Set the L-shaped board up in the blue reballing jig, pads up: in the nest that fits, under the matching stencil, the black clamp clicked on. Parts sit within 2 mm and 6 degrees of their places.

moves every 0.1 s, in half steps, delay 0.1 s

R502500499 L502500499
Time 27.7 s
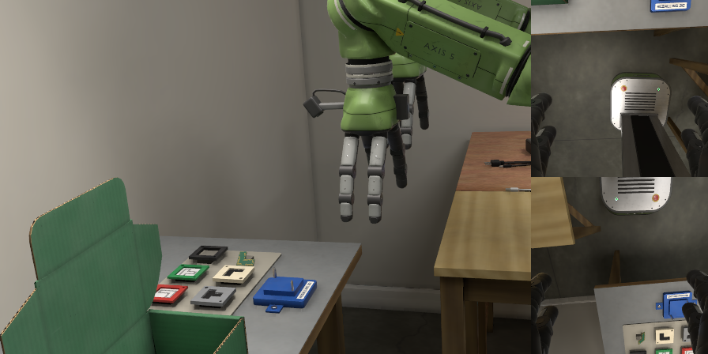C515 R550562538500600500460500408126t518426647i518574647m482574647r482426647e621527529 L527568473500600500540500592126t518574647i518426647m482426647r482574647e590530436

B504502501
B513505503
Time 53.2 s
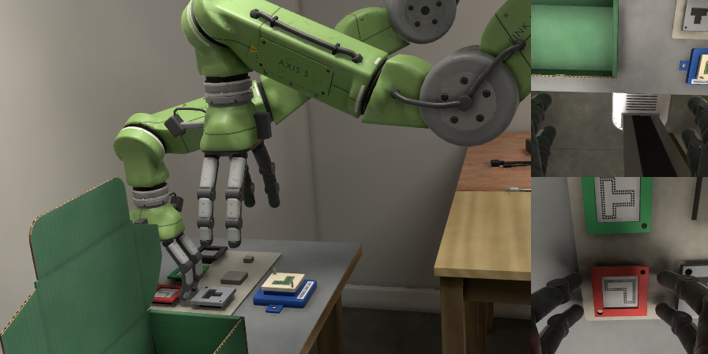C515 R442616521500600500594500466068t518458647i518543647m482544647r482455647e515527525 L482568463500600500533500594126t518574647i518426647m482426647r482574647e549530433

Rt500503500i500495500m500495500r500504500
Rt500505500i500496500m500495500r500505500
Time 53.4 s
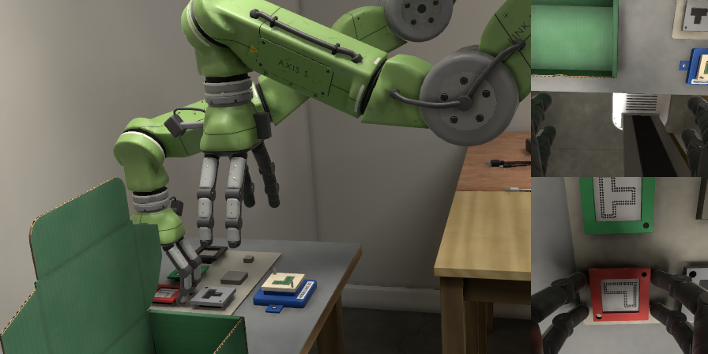C515 R442618521500600500594500466060t518461647i518537647m482538647r482461647e514527525 L482568463500600500533500594126t518574647i518426647m482426647r482574647e549530433

R503496501t500505500i500496500r500505500
R502484499t500503499i500495499m500494499r500506499
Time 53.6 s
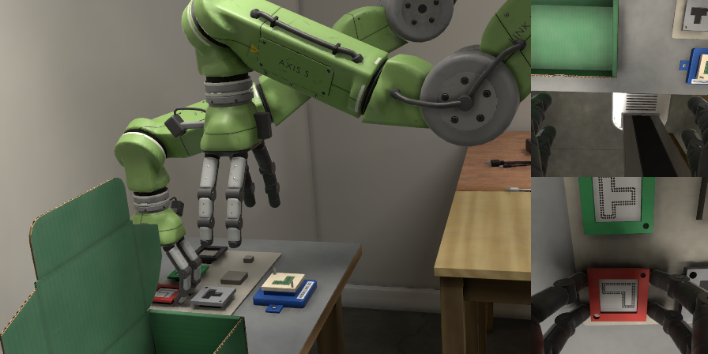C515 R442618521500600500594500466056t518464647i518536647m482535647r482462647e514527525 L482568463500600500533500594126t518574647i518426647m482426647r482574647e549530433

R504468501500504500500t500507498i500488497m500488497r500511497
R525450497500528500500t500511497i500482496m500481495r500517496
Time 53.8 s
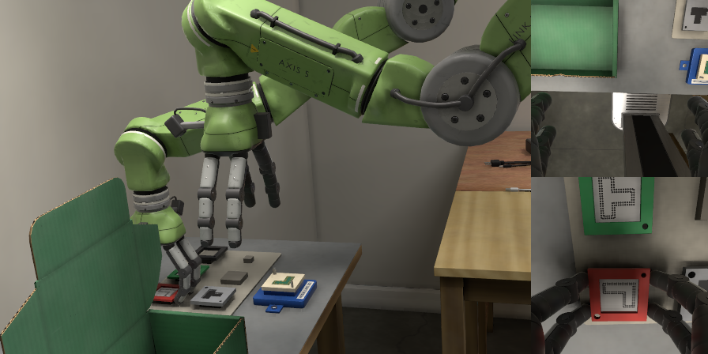C515 R442617521500600500594500466055t518464647i518536647m482535647r482464647e515527525 L482568463500600500533500594126t518574647i518426647m482426647r482574647e549530433

R547440496500556500500
R578458493500576500500t500511498r500517497
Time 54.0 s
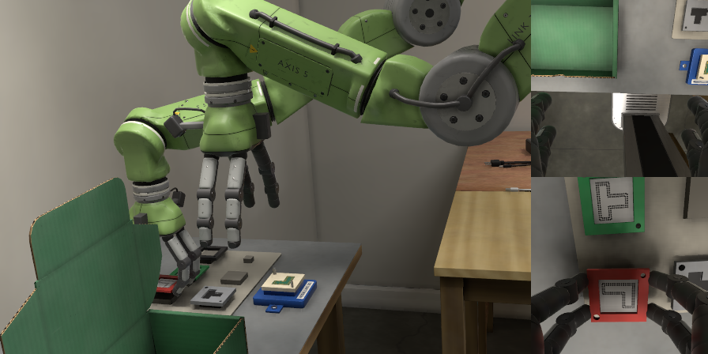C515 R445610521500600500589500454053t518465646i518534646m482533646r482464646e523530525 L482568463500600500533500594126t518574647i518426647m482426647r482574647e549530433

R601482491499586498500
R614498491499590498500
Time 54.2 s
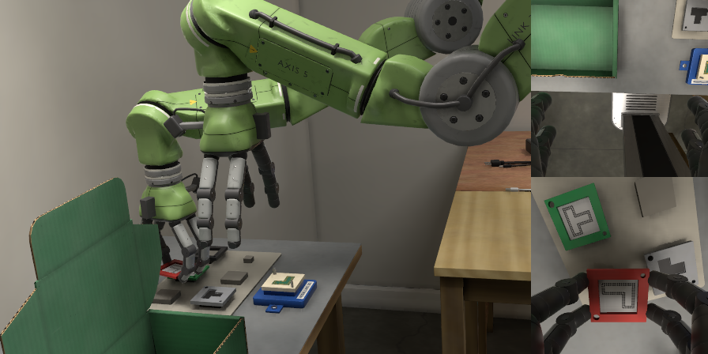C515 R451606520499600500577501436053t518465646i518534646m482533646r482464646e528533525 L482568463500600500533500594126t518574647i518426647m482426647r482574647e549530433

R614500491501592497500
R611502489501592496500
